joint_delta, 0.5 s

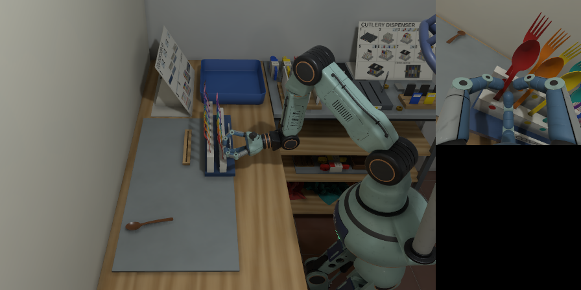R joints 45 47 125 -51 -81 96, 494 -249 970, 98 9 -17, 9 -100 0, 18, tips 0 -17 133, 15 9 133, -15 9 132. Torso joints 303. Base. Camera 523 910 1973, -1 -76 -65, -100 -1 2

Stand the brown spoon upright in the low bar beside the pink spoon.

R448384608507607456510t500495500i504502500m495502500 B500500500
